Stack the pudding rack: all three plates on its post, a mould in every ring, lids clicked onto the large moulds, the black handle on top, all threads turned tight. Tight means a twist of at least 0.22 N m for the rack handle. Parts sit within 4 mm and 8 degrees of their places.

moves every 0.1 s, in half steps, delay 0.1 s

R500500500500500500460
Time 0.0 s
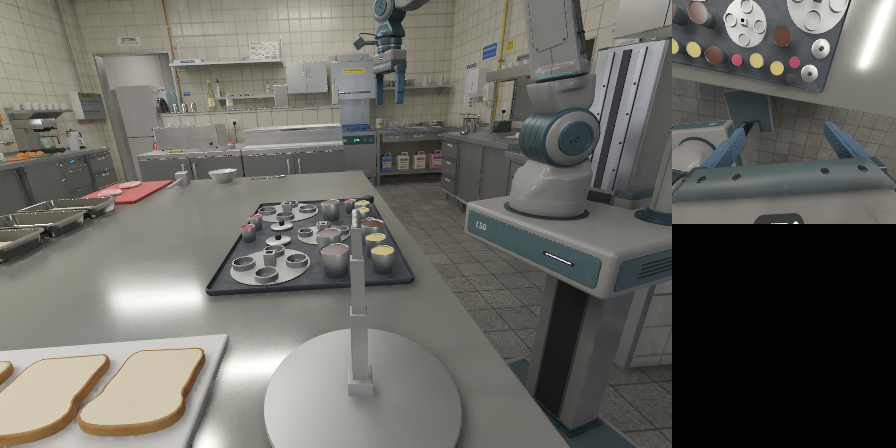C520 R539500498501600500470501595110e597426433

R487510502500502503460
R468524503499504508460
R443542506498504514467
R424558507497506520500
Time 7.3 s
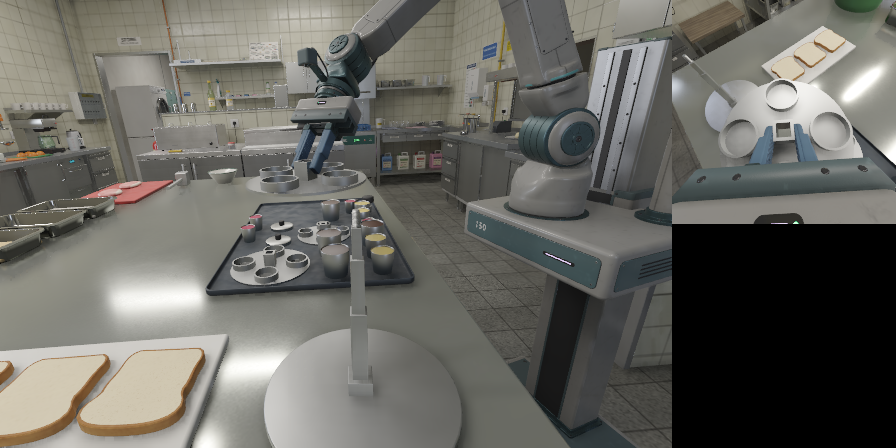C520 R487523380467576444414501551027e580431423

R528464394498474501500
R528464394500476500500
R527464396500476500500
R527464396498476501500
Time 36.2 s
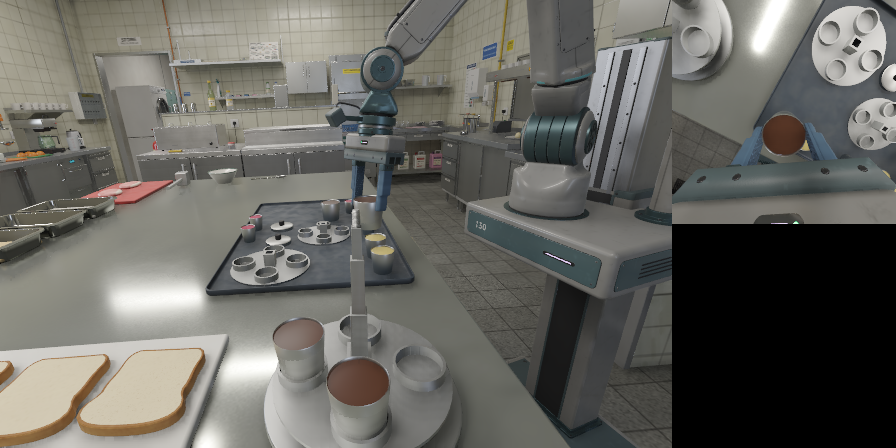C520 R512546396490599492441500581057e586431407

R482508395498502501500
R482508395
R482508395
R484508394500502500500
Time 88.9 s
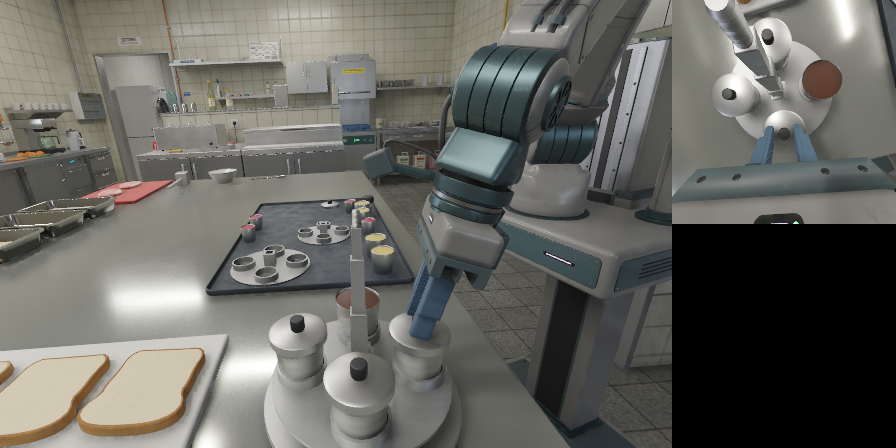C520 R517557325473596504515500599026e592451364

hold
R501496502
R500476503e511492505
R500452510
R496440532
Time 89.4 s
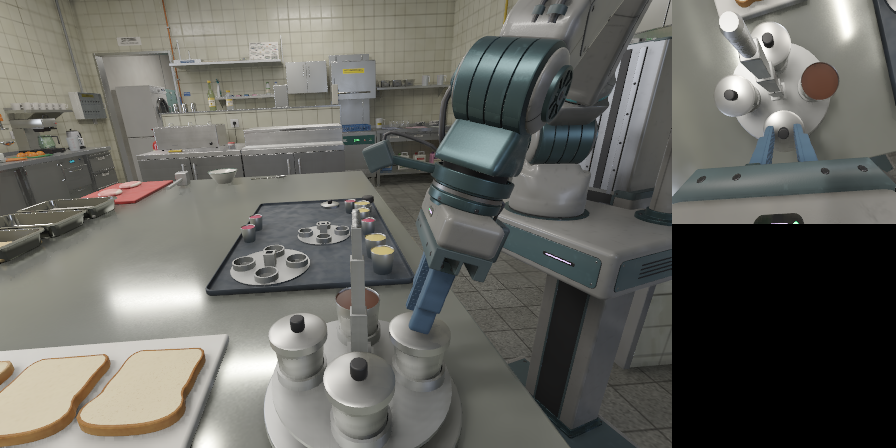C520 R517554325473596504515500599026e593450365

R492444562500502500500
R488468587
R487494602500502500500
R484508609502504499500
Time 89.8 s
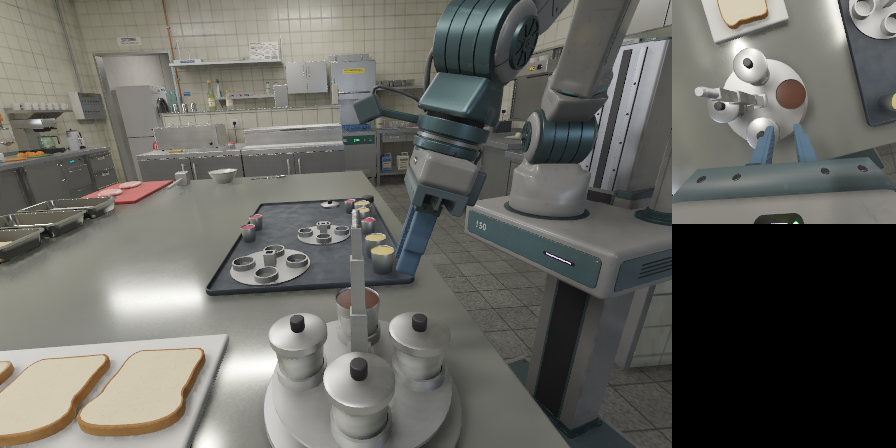C520 R515545342473596504516501599026e595441377

R485512611
R485512611500502500500
R485512611500502500500
R485510611501504502500
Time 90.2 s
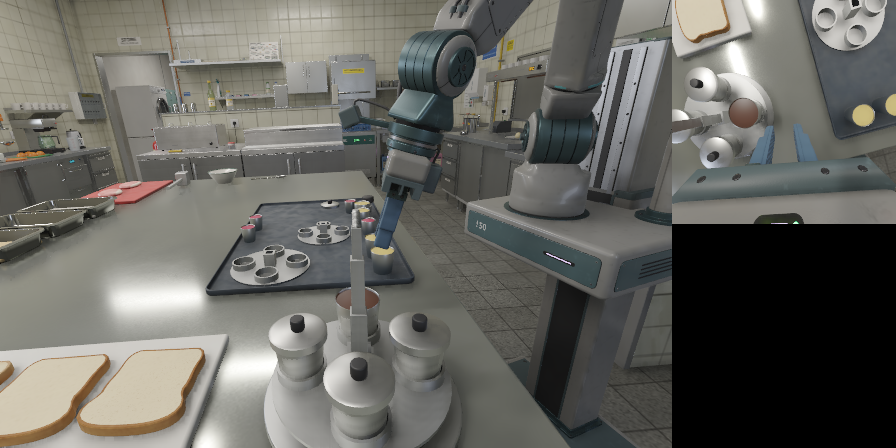C520 R512548365474596504518501598026e592436387

R485512611
R485512611500504500500
R485512611
R485510611
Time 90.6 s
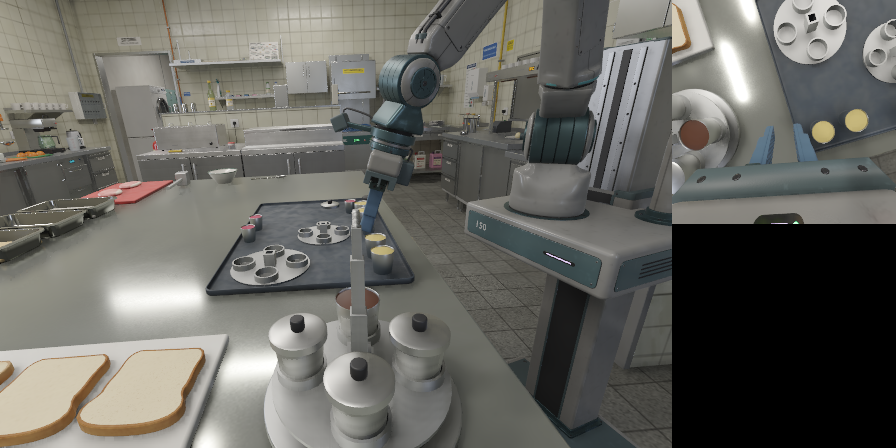C520 R509550388473596505520501598026e588433396

R485512611503502500500
R485512611503504500500
R484512609500504500500
R485510611500504500500
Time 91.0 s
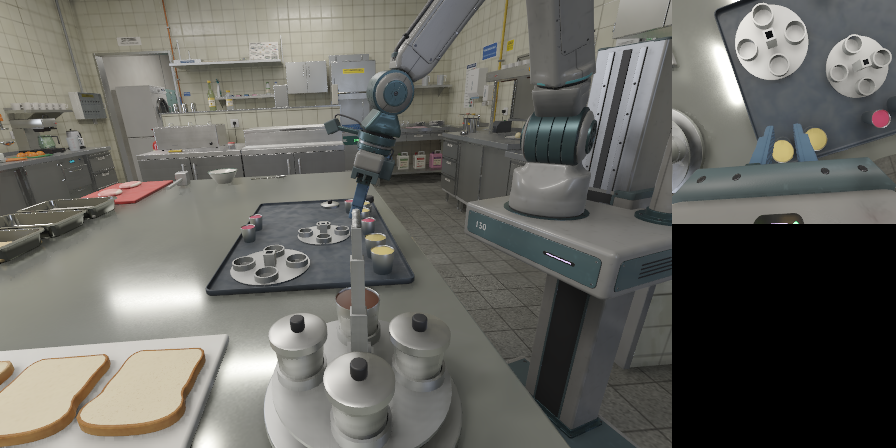C520 R507552408473596506522500598026e584432403

R486510612
R487512610500502500500
R485512611500504500500
R484512612
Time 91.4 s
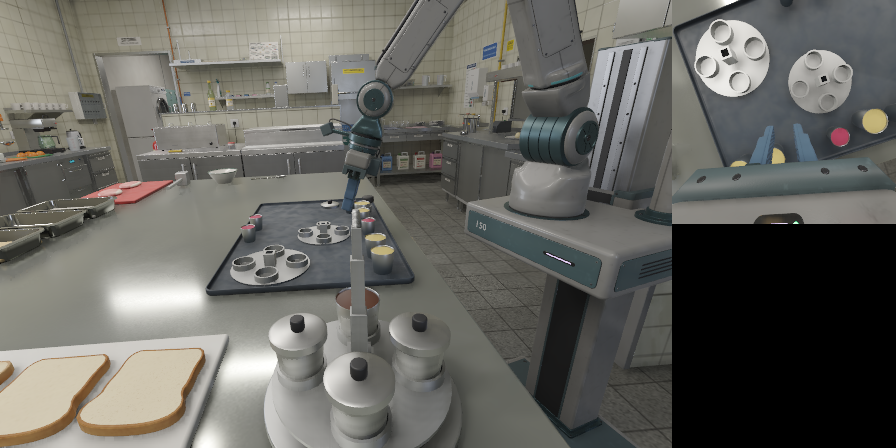C520 R503555434474596506524501597026e576433417

R485512611
R487512610500504500500e467514547
R487510610
R485510611503504500500
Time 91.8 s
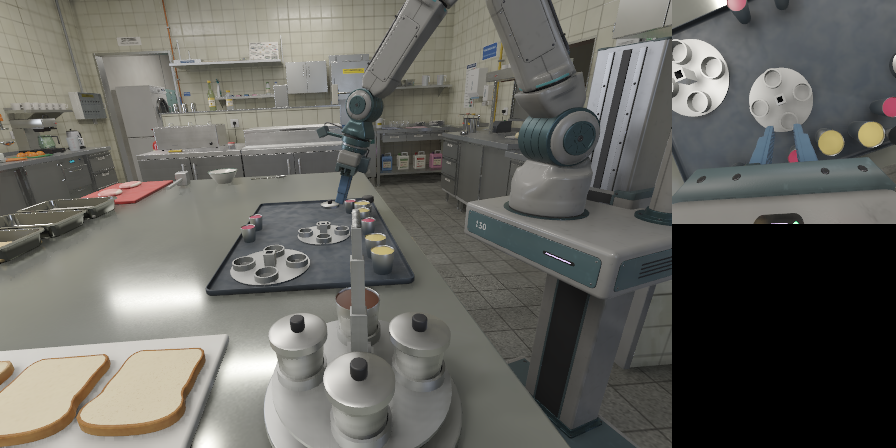C520 R501558457474596506526501597026e570436428

R486512612
R487512610500502500500
R487510610500502500500
R485510611500504500500
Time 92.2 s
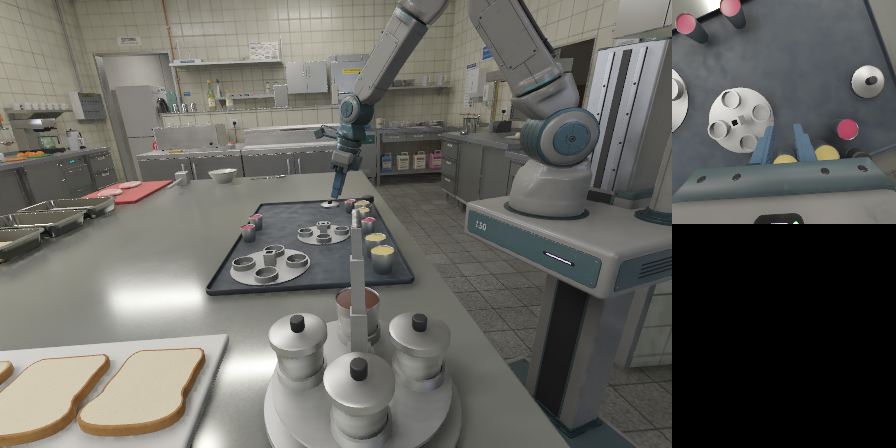C520 R498560480474596507528500596026e564441440

R485512611
R487512610
R487512610501502502500
R487514607501504502500
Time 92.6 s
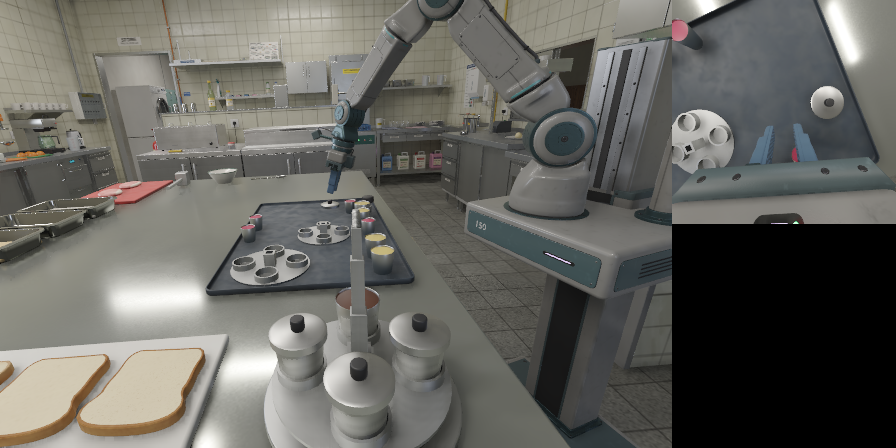C520 R495563504474596507529501596026e559448454

R487518600
R488528577500502500500
R492536552
R497526524
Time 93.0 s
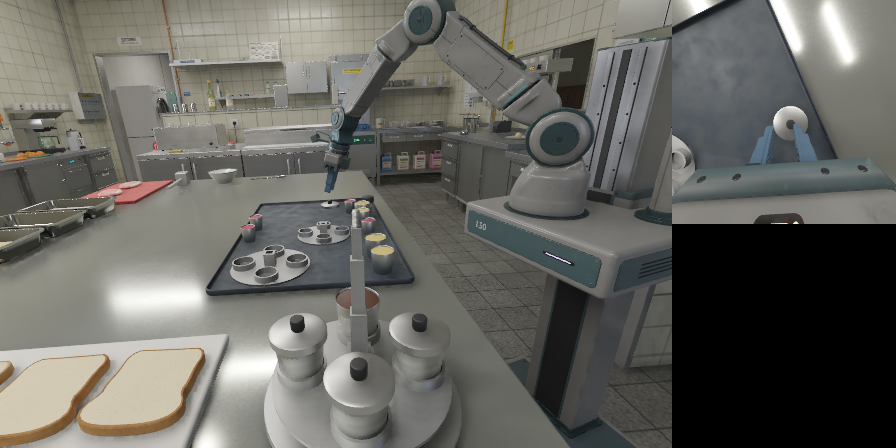C520 R493568520474596507531501595026e555457465

hold
R500498500
hold
R498500501500500500506
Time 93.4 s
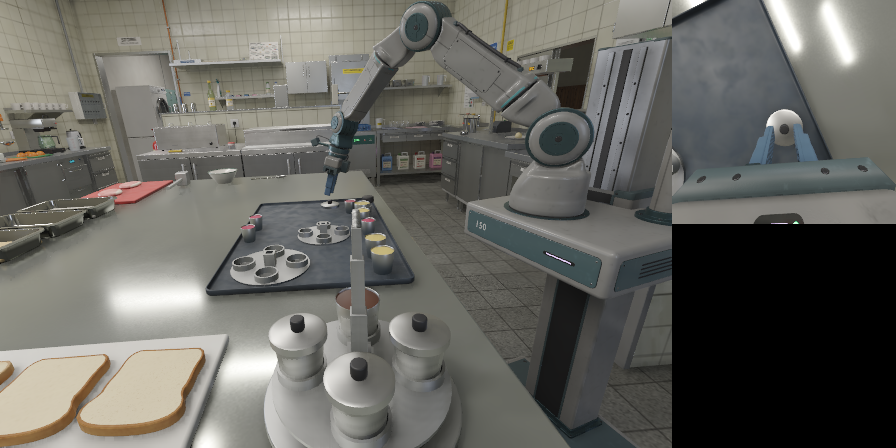C520 R493569521474596508531501595026e554458466

R500500500
hold
hold
hold
hold
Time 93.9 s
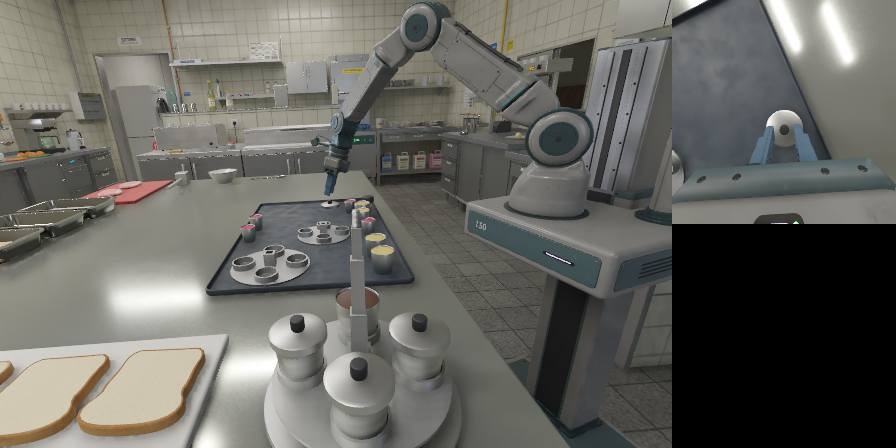C520 R493569522474596508531501595033e554458466

R500502500
R499512498501502502500
R499524498
R500530500
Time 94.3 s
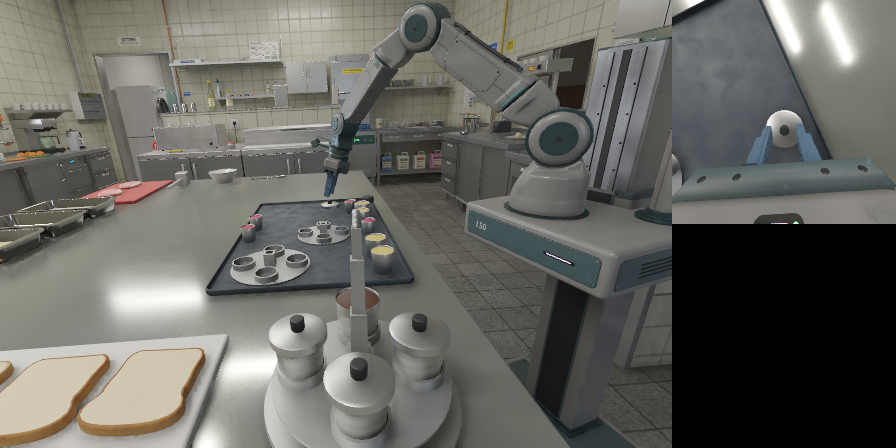C520 R493571521474596508532501595032e554459466

R500528500
R500522500
R502514499
R500506500
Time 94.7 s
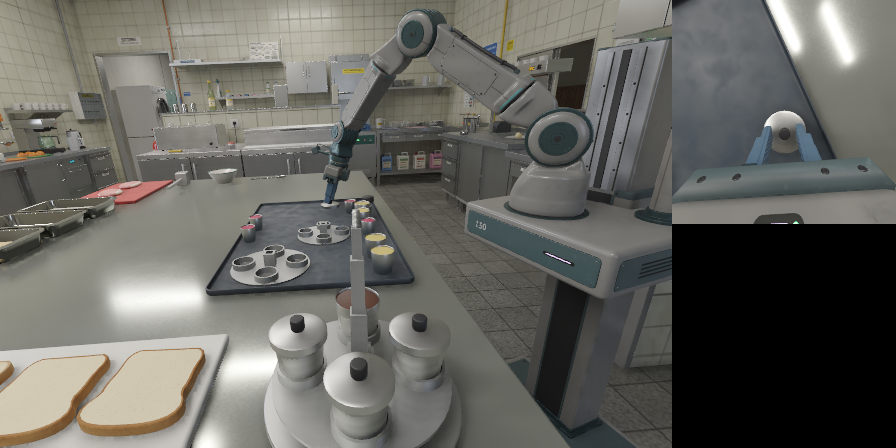C520 R493577521474596508532501595032e553462468

R500502500
hold
hold
R500500500502500499468
hold
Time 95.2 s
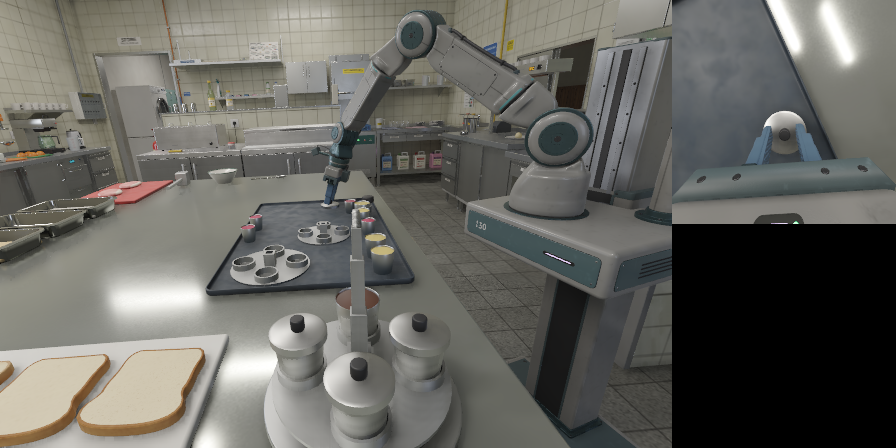C520 R493577521474596508532501595030e552462468

R500500500500500500500
hold
R502486499
R502462496
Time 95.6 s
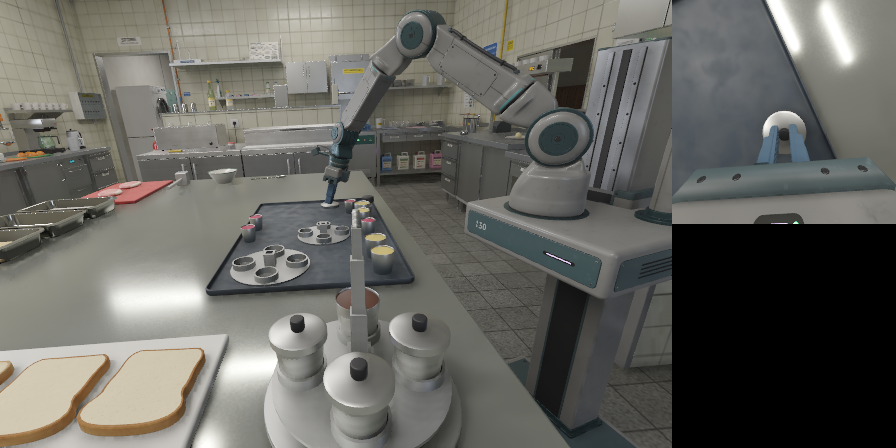C520 R493577521474596509532500595014e553461467

R502440482500498500500
R503432456499494498500
R504440429499488498500
R506460405499484498500
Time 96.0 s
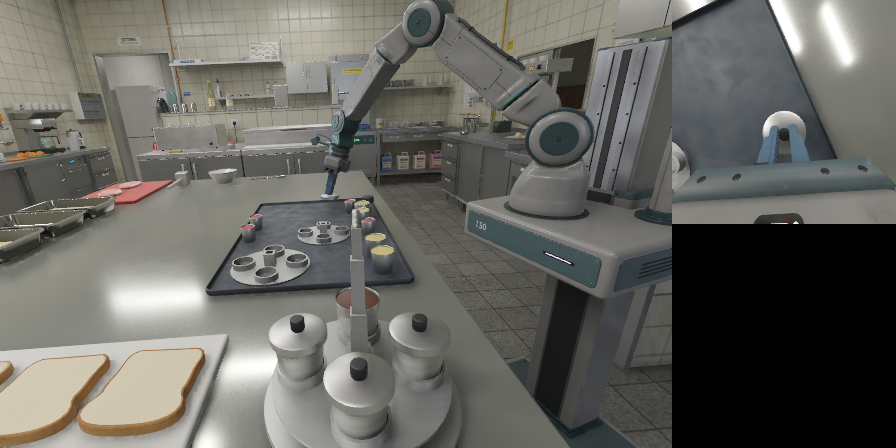C520 R493565515474596508529500596014e557452460

R506478391500484500500
R505486386500484500500
R505488386500484500500
R505488386499482498500e521470443
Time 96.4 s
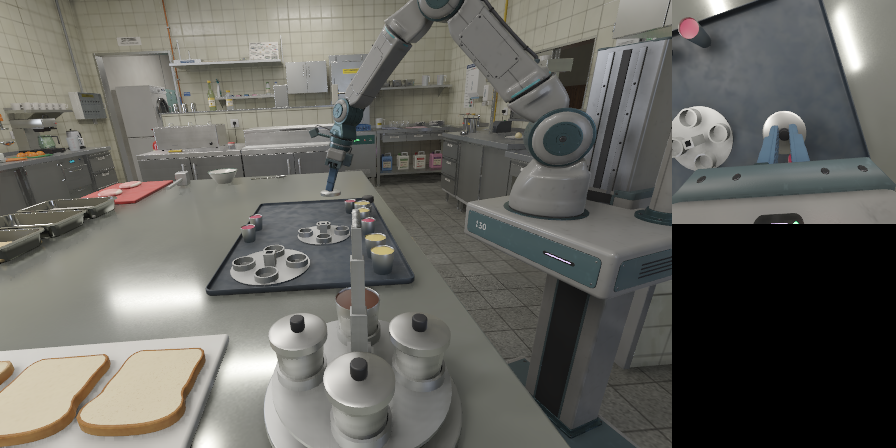C520 R494560493473596505518500598014e563444449

R507486385499482498500e521472443
R507486385500484500500
R507486385498484501500
R505488386498484501500
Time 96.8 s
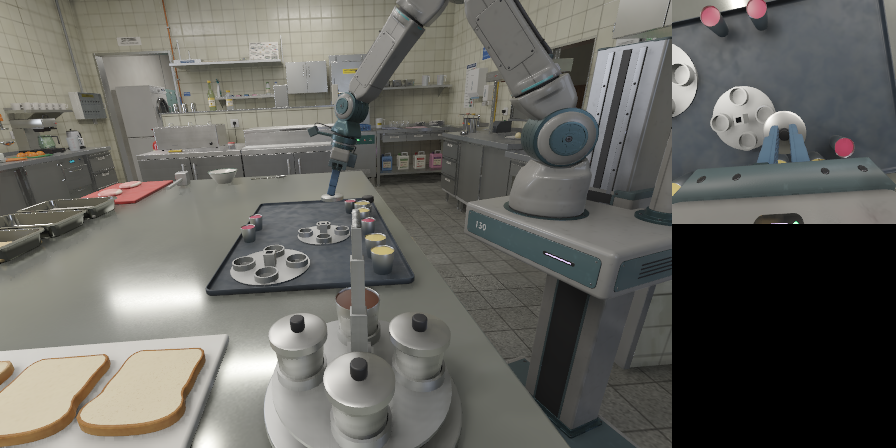C520 R495557472473596502507500600014e566439440

R505488386499482498500
R507488385499482498500
R507486385500484500500
R505486386500484500500
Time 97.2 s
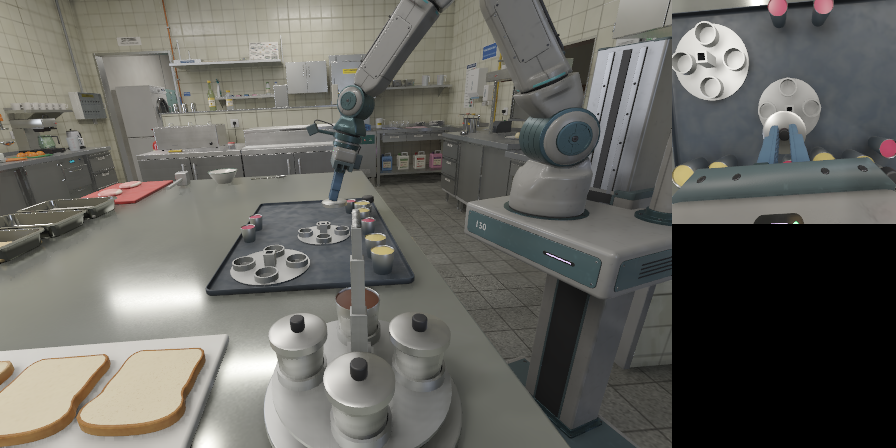C520 R497555445473596498493501600014e572435428

R505486386500484500500
R508488387499484498500
R508488387498484501500
R505486386498482501500
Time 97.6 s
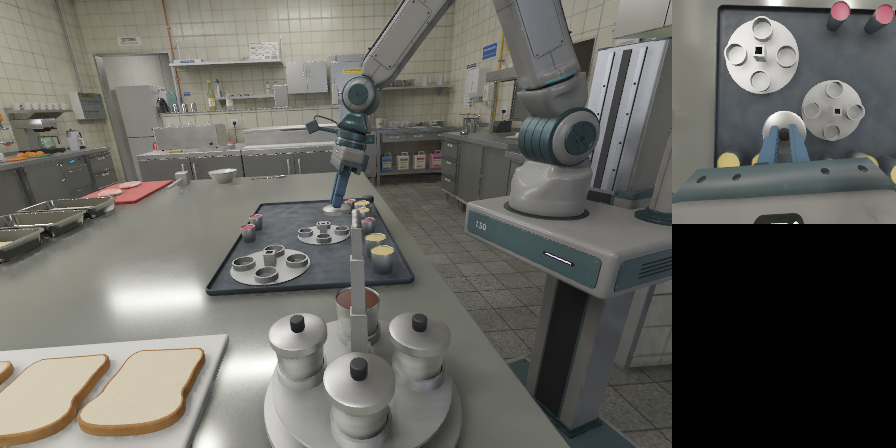C520 R498552421474596495481500598014e576433419

R505486386500482500500
R507486385500484500500
R509488384500484500500
R507488385499482498500
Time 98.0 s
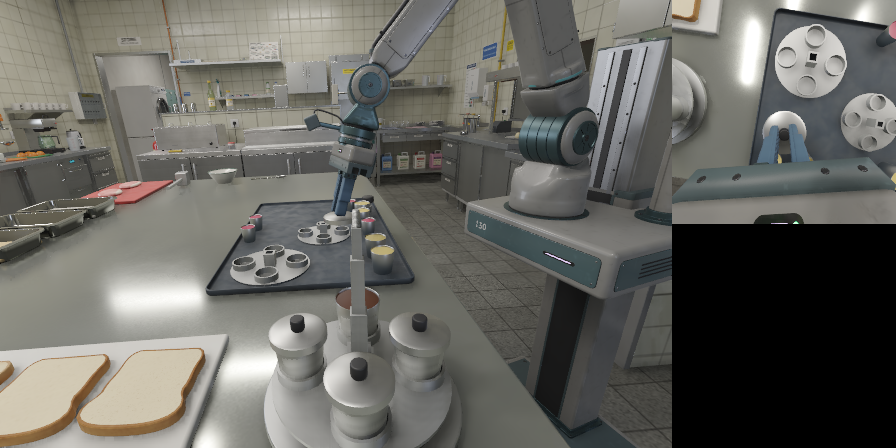C520 R499549400474596492471500596014e578433413

R505488386499482498500
R506486388498484501500
R508486387498484501500
R508488387500484500500
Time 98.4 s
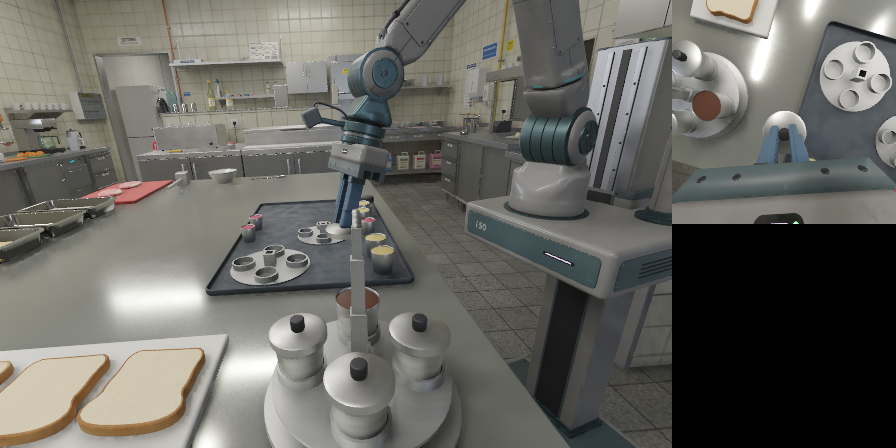C520 R500547376475596489459500591014e579434405

R508490387500484500500
R509490388500482500500
R507500402498484501500
R503518427498490501500e487524458
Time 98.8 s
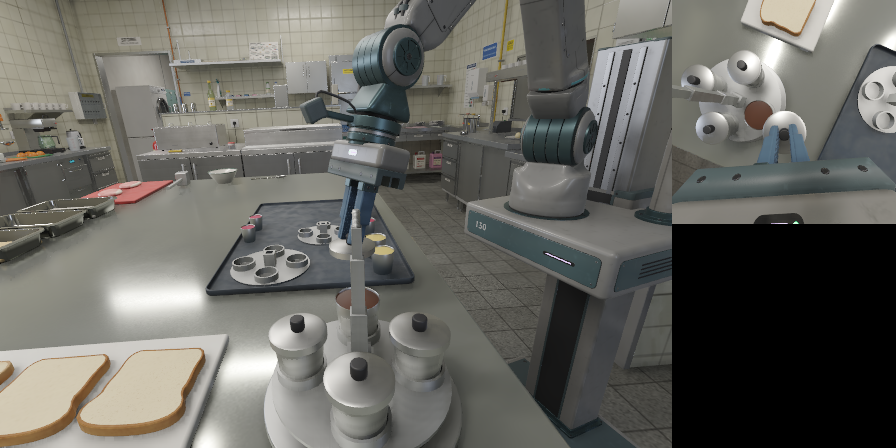C520 R502544349477596486447500585014e577438394

R501524456500494500500
R501514480
hold
hold
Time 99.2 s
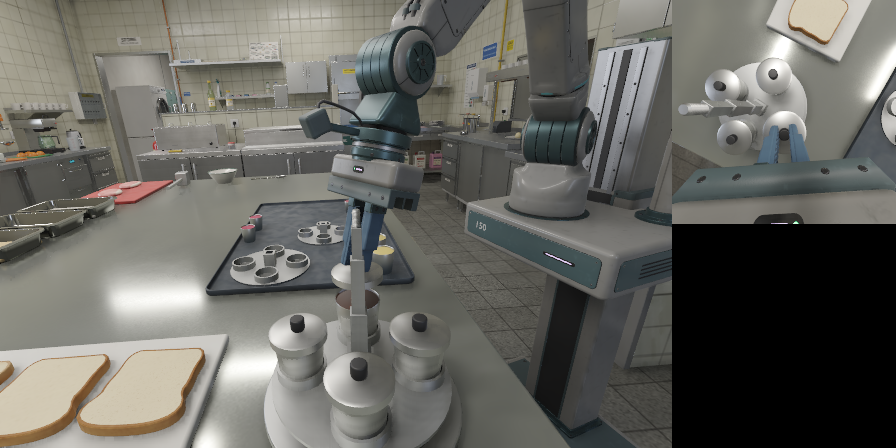C520 R502548341478596485444500583014e576441390

hold
R500516503493500500500
R499530506488500501500
R499532506488500501500
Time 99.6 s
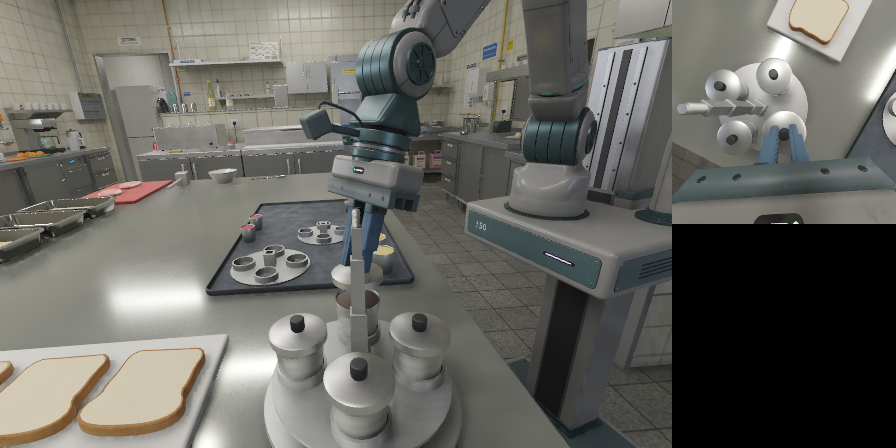C520 R502550342477596482444502583014e574441391

R500522500493500500500
R500516497496500501500
R500510497500500500500
R500508497507500500500
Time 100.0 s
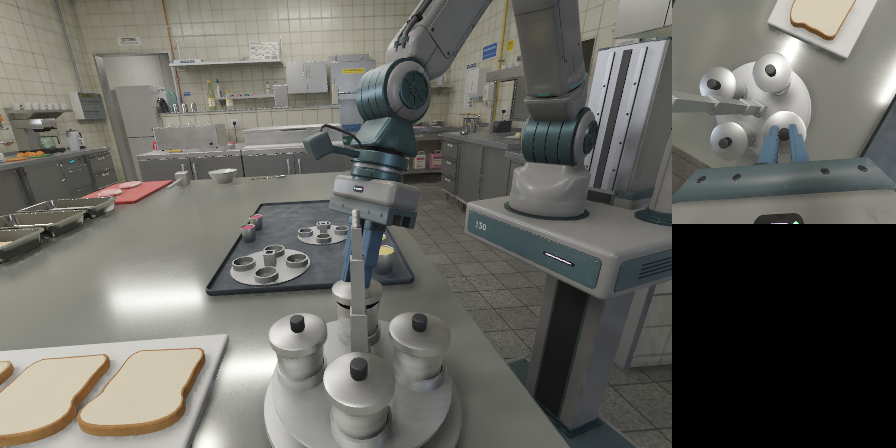C520 R502555342477595477444506583014e571442392

R500510497514500500500
R500516500512500499500
R501524504
R499524506
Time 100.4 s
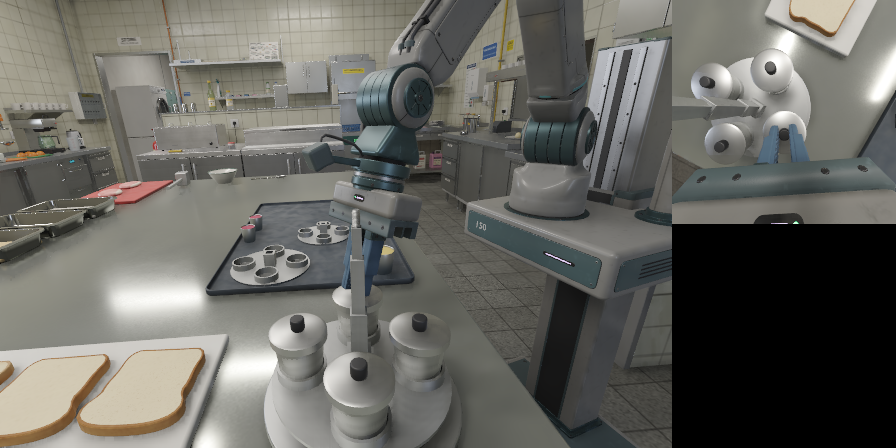C520 R502557341477596484444501583014e572444388

R501528504
R500530503
hold
hold
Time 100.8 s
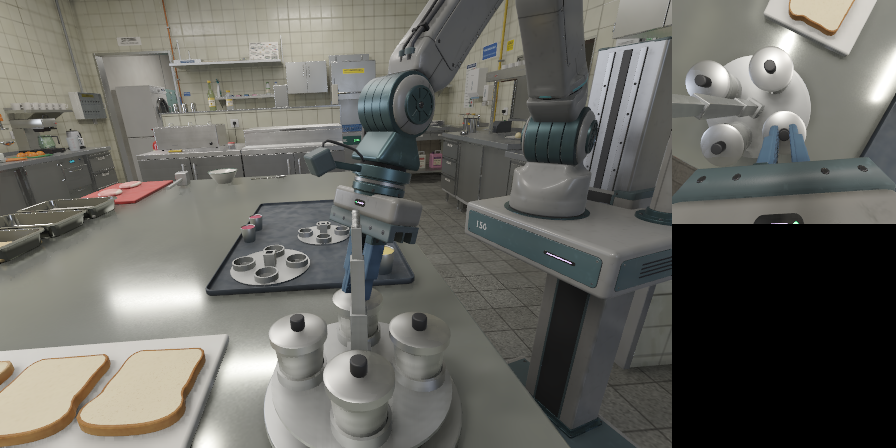C520 R502558342477596483444501583014e571444388

R501508502
R500490500
R500476500
R501468502
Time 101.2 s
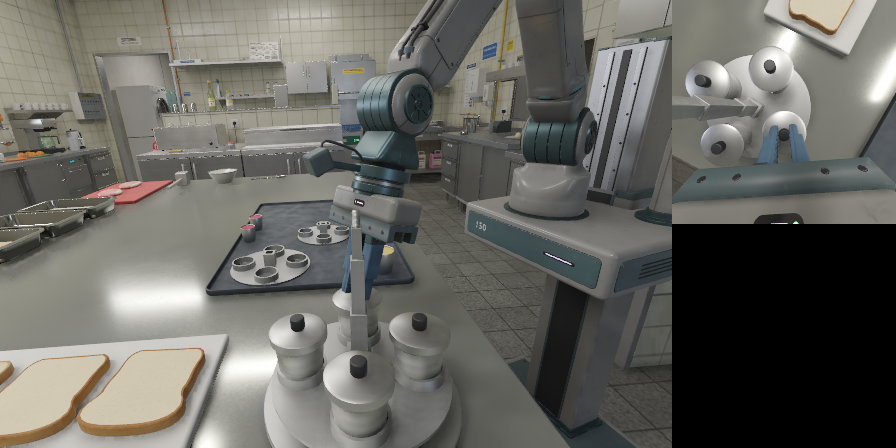C520 R502557341478596484444501583014e572444388

R500478500
hold
R500496500
hold
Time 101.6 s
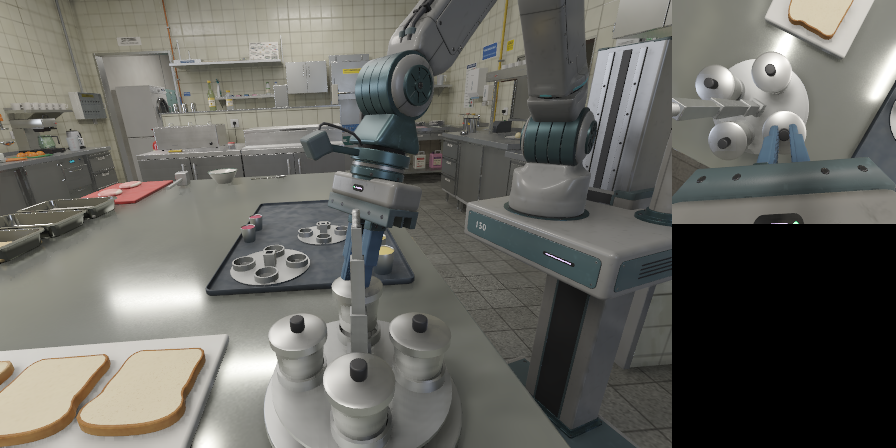C520 R502553341478596484444501583014e573443389

R501500502
R500510500
R500516500
R500518500
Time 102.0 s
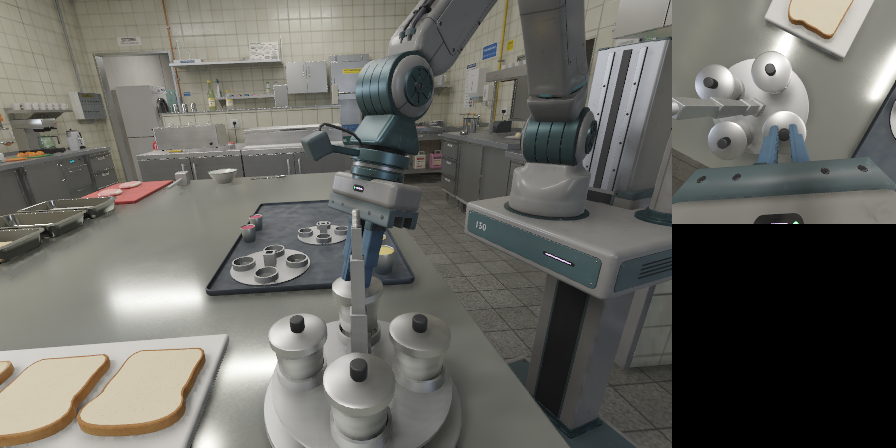C520 R502554342478596484444501583014e573443389

R500514500
R500508500
hold
hold
